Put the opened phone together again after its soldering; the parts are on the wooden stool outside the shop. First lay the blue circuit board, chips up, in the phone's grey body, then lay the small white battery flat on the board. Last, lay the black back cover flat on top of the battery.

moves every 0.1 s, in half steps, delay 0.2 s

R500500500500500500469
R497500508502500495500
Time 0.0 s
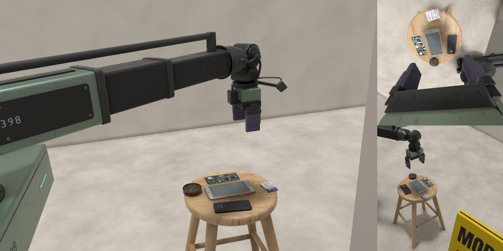C520 R534585473500600500520500402094e516536456

R491500521503500486500
R486498534504500477500
R481494544505500470500
R477490550507500465500
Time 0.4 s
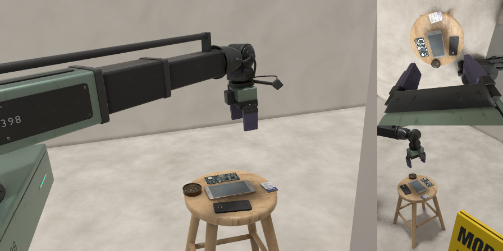C520 R532584476507600501520500402091e513536457

R477484550507500465500
R477480550507500465500
R478478552507500465500
R477474550507502463500
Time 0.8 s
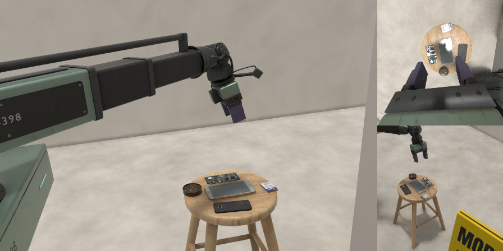C520 R528582487532594506519500402063e498536463

R477470550507500463500
R480472542505500470500
R485476532504500477500
R491484521503500486500
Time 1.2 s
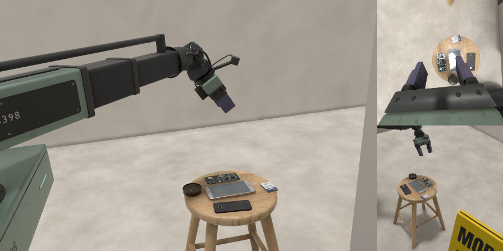C520 R522576498556582511519500402063e483536471

R497492508502500495500
hold
hold
hold
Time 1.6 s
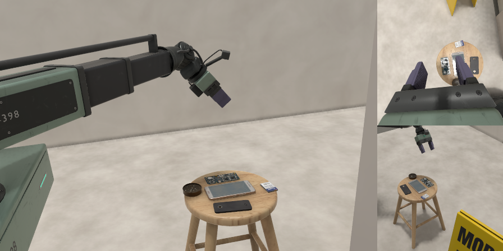C520 R521573501563577512519500402063e478536474

R500504500
R500510500e500512500
R500520500e500522500
R500530500e500532500
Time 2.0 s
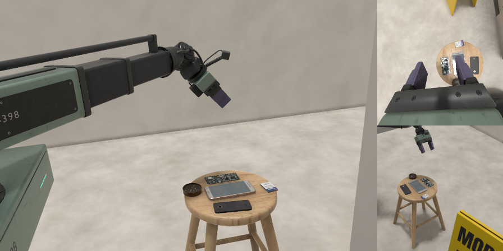C520 R521574501563577512519500402063e478536474

R500540500e500538500
R500548500e503542501
R500556500e505544502
R500554500e503542501
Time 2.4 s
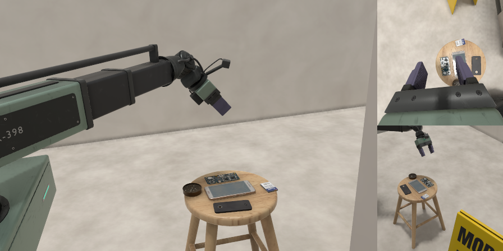C520 R521581501563577512519500402063e478542474

R500552500e503542501
R500550500e500542500
R500550500e500542500
R500552500e500542500
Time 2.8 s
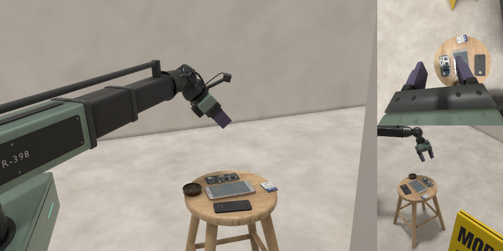C520 R521591501562578512519500402063e478552474

R500552500e500542500
R500552500e500542500
R500550500e500542500
R500550500e500542500
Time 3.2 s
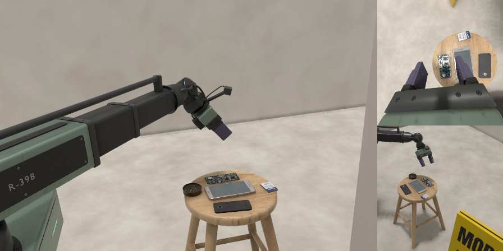C520 R521601501561578512519500402063e478562474

R500552500e500542500
R500550500e500542500
R500550500e500542500
R500552500e500542500
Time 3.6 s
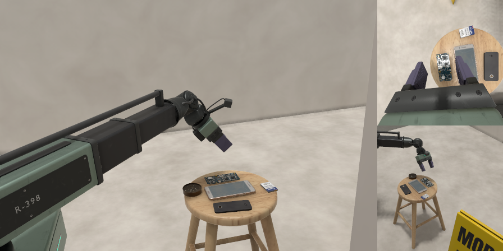C520 R521611501562578512519500402063e478572474

R500552500e500542500
R500550500e500542500
R500548500e498542501
R500544500e497542499
